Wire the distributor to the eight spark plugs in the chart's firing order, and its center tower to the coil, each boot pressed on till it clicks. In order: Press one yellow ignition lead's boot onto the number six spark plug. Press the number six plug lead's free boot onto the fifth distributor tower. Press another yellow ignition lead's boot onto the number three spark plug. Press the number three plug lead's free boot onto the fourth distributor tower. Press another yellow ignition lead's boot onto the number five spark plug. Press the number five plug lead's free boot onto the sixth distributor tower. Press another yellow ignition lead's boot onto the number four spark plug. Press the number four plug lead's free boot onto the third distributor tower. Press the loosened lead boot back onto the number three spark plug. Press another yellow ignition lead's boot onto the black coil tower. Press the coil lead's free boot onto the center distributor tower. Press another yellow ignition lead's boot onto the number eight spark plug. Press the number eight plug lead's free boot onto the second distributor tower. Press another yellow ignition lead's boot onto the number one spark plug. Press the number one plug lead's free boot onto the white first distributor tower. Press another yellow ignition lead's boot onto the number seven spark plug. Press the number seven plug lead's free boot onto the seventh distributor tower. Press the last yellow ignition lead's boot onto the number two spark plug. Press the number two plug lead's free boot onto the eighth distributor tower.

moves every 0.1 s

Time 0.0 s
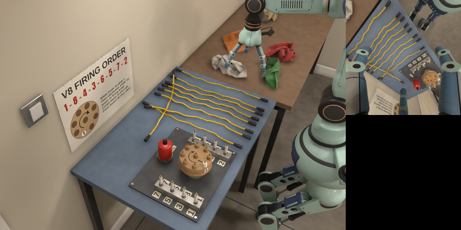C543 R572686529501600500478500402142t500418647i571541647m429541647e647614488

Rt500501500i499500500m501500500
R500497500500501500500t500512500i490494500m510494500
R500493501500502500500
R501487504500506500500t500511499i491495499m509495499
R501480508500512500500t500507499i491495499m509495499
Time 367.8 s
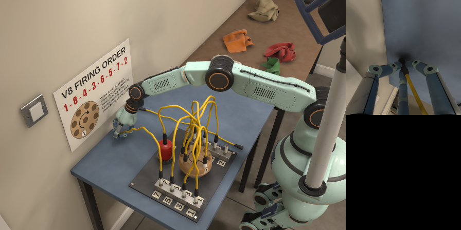C543 R436766503456588486561518423010t500487645i513507645m490505645e540675491

hold
R500499500
R500495500
R501488500500501500500
R503477499500503501500
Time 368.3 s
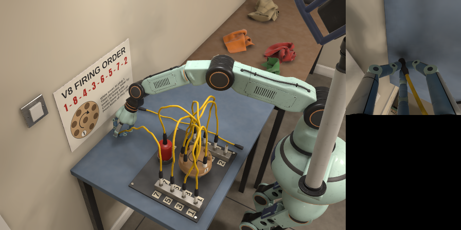C543 R436764503456588486561518423010t500487645i513507646m490505645e540672491

R506467499500504503500
R510457499501507504500
R514452499501510506500
R518450497501512507500t500517491i478488485m521489486
R521451496500512507500
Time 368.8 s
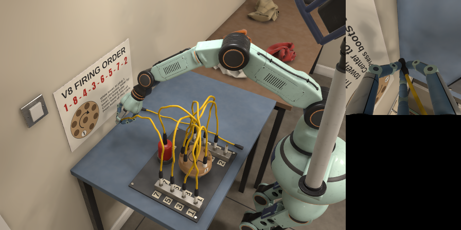C543 R442741502445584495546525415010t500487645i513507646m490505645e550646487

R522450495499511506500t500519489i475486482m524488483
R522451494498509504500t500521487i472484479m527487480
R522451492497508501500t500522486i471484477m528486478
R523452491496508498500i471484478m528486479
R523453489496507495500
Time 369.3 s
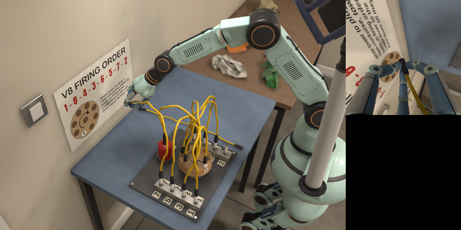C543 R455713498440580502528524407009t500488645i513507645m490505645e568623482

R523453487496507491500
R524454485497508487500
R524455483498509485500
R525457480500512483500
R526460477502515482500
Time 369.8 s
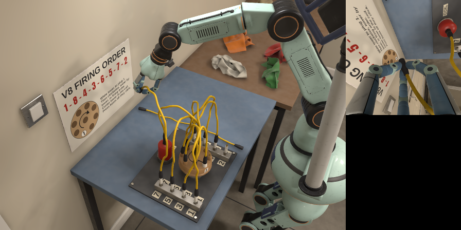C543 R468691490456590506518515403009t500488645i513507645m491505645e578614475

R528462474504518483500
R529464471506520484500
R530468468507522486500
R532473466508523489500
R534477466508524493500
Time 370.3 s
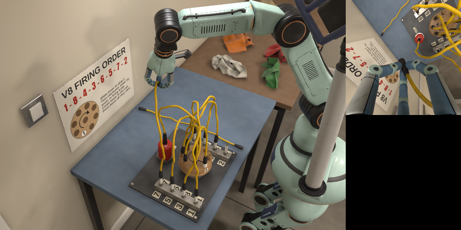C543 R486670474490596526482524405009t500488645i513507645m491505645e578614466

R536481465507523496500
R539487465505520500500
R542492466503519504500
R544499470500517507500
R546506472498516509500i471483477m528487479
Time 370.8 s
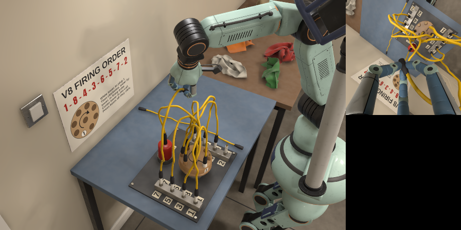C543 R508664455497593536447529420009t500488645i513507645m491505645e591607461

R546513477495516512500
R546518482493516514500
R546524488491516515500
R544529493489516515500
R541534497489517515500
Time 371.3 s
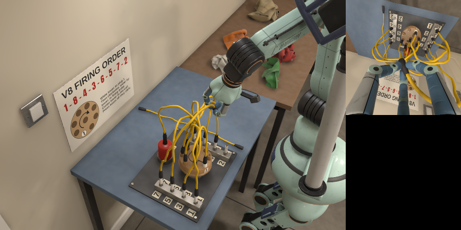C543 R530674446482594529423505436009t500488645i513507645m491506645e618600471

R539538500489518515500
R534541504489519514500
R528544507490520513500
R518546509493521511500
R509547511495522509500
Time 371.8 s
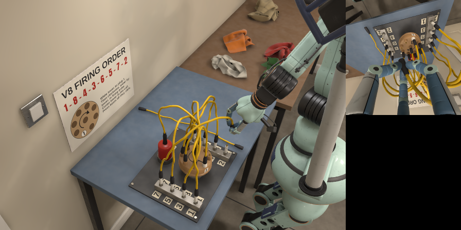C543 R548700448463590523409470473009t500488645i513507645m491506645e631601480

R496545512497523509500
R485542514497524509500
R477536514497522508500
R473530514498519508500t501521487i470484476m527488480
R474522512499514507500
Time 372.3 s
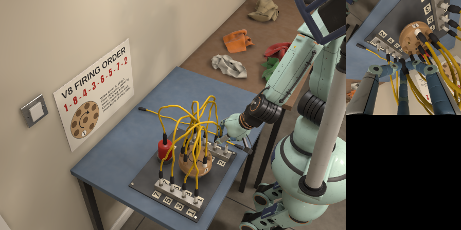C543 R542720455461586533411456510009t500488645i513507645m491506645e610601467

R477516510499508505500
R482511509499504503500
R487508507
R491505505t501519489i473485479m525489483
R494503503500500501500t501514492i478487484m520493488
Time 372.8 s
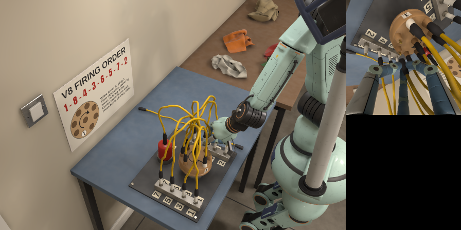C543 R532727461460584537415451520009t500488645i513507645m491506645e600604463

Rt501514492
Rt501514492
Rt501514492i477488484
hold
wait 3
R500503500499500500500
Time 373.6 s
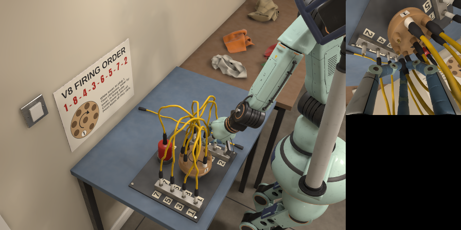C543 R531728461460584536415451520010t500487645i513507645m491506645e599604463

R500505499497500499500t501514493i476487484m519493489
R500505499496500498500t501514493
R501505499497500499500t501514493
R500505500498500499500t501515492
R499505501t501515492i476488483
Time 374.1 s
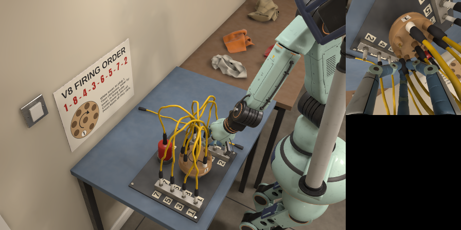C543 R531731460461587532414453523010t500487645i513507645m490506646e598605463

R499504503t501515492
R499504504t501514492
R498503503t501514492i476487483
R499503502t501514492
R499503501t501514492
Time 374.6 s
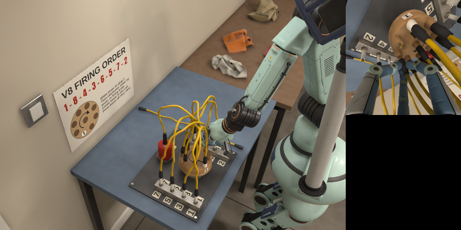C543 R531733462462587532414454523010t500487645i513507645m490506646e596605463

R500504500t501514492
R500506499t501515491i475486481m521492487
R500508500t501518490i472485479m524490485
R500510500t501519489i470483476m526488482
R500512500t501520488i469482474m528486479
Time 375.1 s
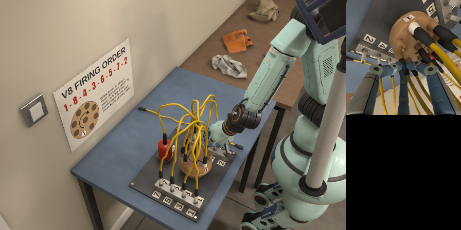C543 R531735462461587532414453523009t500489644i512509645m490507646e594606462

Rt501519489i471482476
Rt500520488i473482479m528482477
R499505501
R499503501
R499503500
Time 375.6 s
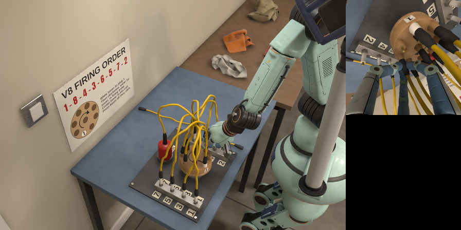C543 R531735461461587532414453523009t500489644i512509645m490506645e593606462

R499503500
hold
hold
R499500501
R499498501
R499498500
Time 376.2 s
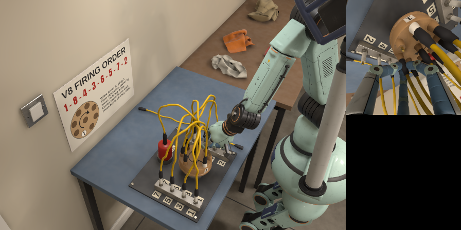C543 R531735462462587532414454523009t500488645i513508645m491506645e594606462

Rt500521486i472484479m527485478
hold
hold
R500500500t500512494i484492491m515492491
R500501500t500500501i499500500m501500500
Rt500498500i502501500m498501500
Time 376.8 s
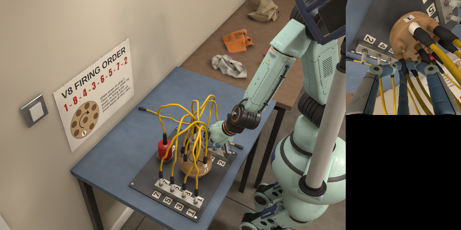C543 R531735461462587532414454523012t500487646i514508646m489506646e594606462

Rt500496500i503502500m497502500
R499502501t500489500i509505500m489506500
Rt500478500i520511500m478513500
R501499499t500479501i515509501m482511501
R502497498t500488500i509505500m488507500
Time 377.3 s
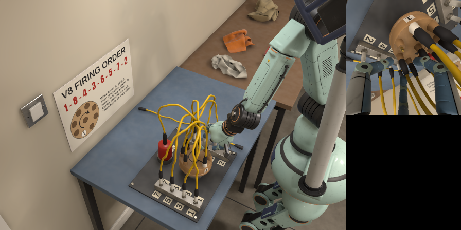C543 R531735461462587532414454523053t500465646i530518646m471517646e594606462

R505496497i502501500m496502500
R508494496
R515488492
R521483488500501500500
R524481486499502500500
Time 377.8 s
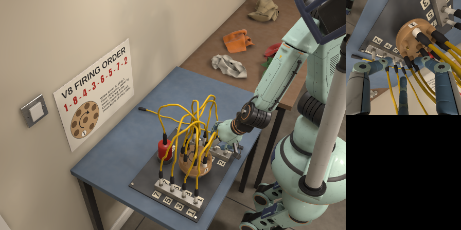C543 R537730458462587532415453523056t500464646i530518646m469518646e602603463

R524482486498502500500i501500501
R519486489498502499500
R512491493498502499500
R505496497
hold
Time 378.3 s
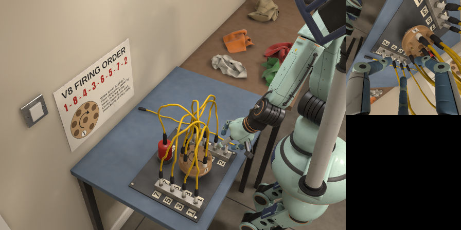C543 R546723453463588531415454527056t500464646i531518647m469518646e612601467

R500500500
hold
hold
B499500500
B491500500
B476500500
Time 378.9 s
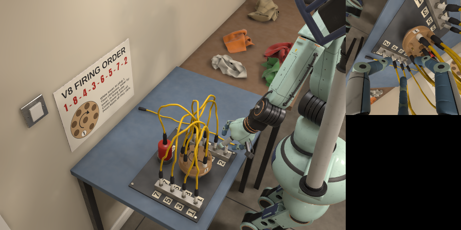C543 R546723452463588530415455528056t500464646i531518647m469518646e613601467

B461500500
B452500500
B451499501
B457499501
B469500500
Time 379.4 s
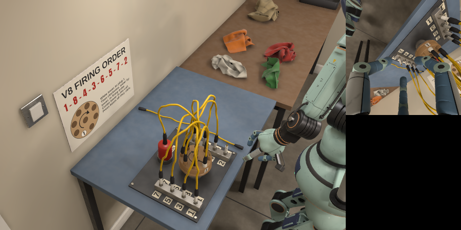C543 R568723439463588531415454527056t500464646i531518647m469518646e633601454

B485500500
hold
hold
hold
hold
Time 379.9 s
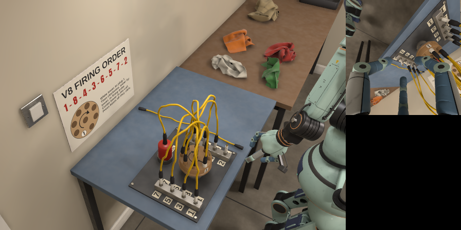C543 R570723438463588531415455527056t500464646i531518647m469518646e636601452

hold
hold
hold
R501499500498503500500
R502497500495506499500
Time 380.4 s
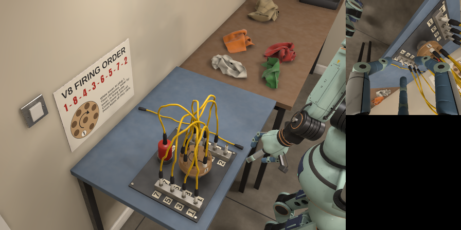C543 R571723438464588530416455531056t500464646i531518647m469518646e637601453

R503495502491511499500
R504493503487516499500
R506491504484520498500
R506490505483524498500
R504490507483526499500
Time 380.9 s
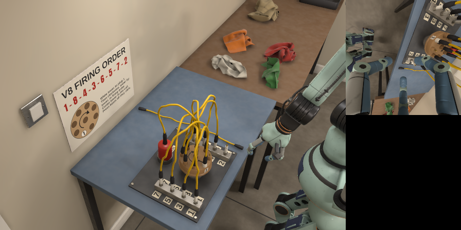C543 R574719439473595517431468565056t500464646i531518647m469518646e646600458

R502492509483526500500
R501494513483526500500
R500495515484526500500
R498496518485527501500
R497498520486527502500
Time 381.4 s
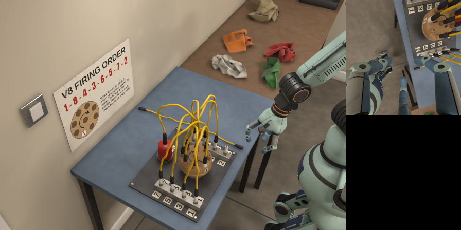C543 R574716447475597498478497598056t500464646i531518647m469518646e655600458

R496499525488527503500
R496500530490527503500
R497503537493526503500
R496507542496523502500
R496513546498520499500
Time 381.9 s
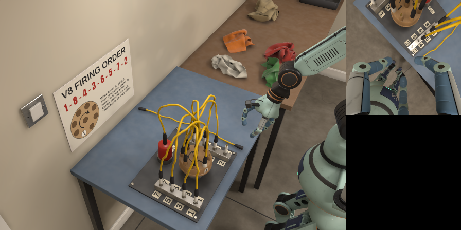C543 R572717463469595495522512597056t500464646i531518647m469518646e655600454

R496519547499517496500
R497528544500514493500
R497535538499511490500
R497543531498509488500
R497548524497506488500
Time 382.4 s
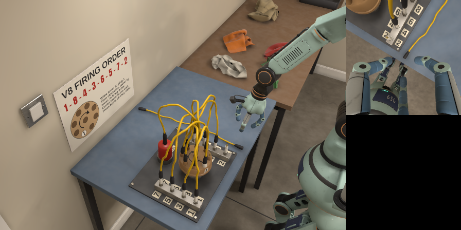C543 R571736486484599497549511587056t500464646i531518647m469518646e630603463

R498548516497503490500
R499545510497502492500
R500537505498501495500
R500529502499501497500
R500519501
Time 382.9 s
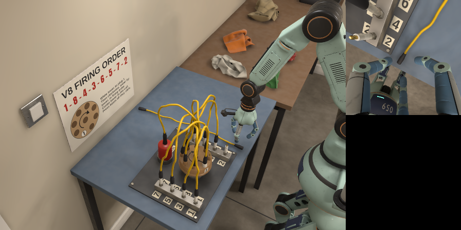C543 R571756490496600492553509584056t500464646i531518647m469518646e608615477

R501511500
hold
hold
R500500500
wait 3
R500503499t500509500i495497499m508495500
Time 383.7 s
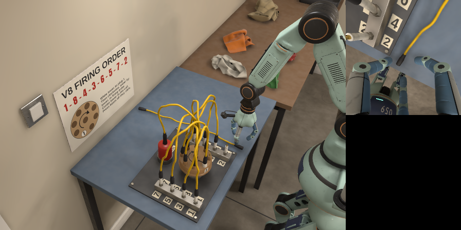C543 R571758490495600492553509584056t500464646i531518647m469518646e606617478

R501506499
R503511499t500504500i495497499m504498500
R504514499500501500500t500503500i496498500m504498500
R503515499i496498500m502499500
R502514499i498499499m503498499
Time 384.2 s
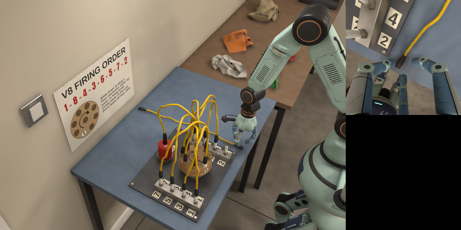C543 R572764490495600492553509584040t500472646i525514646m476514646e602620480

R501513499t500509497i488493495m512493495
R500512500t500502500i496498499m504498499
R500510500t500507498i490494497m510495497
R500506499t500496502i505503503m494504503
R500503499
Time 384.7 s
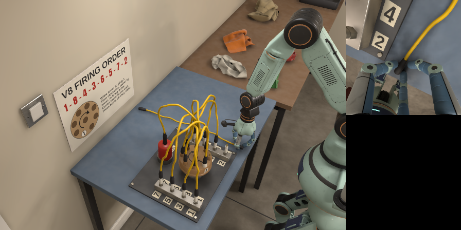C543 R573770489495600492553509584023t500478645i516509644m485509644e597624482

Rt500495502m492504503
Ri508504503m491505503
Ri508505503m491505503
Rt500505500i502501503m498501503
R500504500i500500503m500500503
R500506500t500506500i499500502m500500502
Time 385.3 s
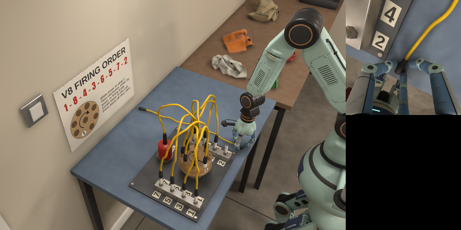C543 R573769489495600493553509584028t500477647i519510645m482510645e598624482

R499508500t500505500i498500502m502499502
R499510499t500505500i497500501
Rt500500499
Rt500499499m498503501
Rt500503499i500503501m499502501
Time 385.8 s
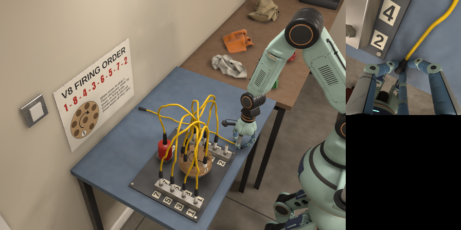C543 R573769490495600493553508584024t500479647i518508645m483508645e598624482

Rt500513495i489496496m510496496
Rt500522490i479490489m521490489
Rt500527485i472486482m528485482
Ri477486484m522485484
Rt500524487i484486487m516486488
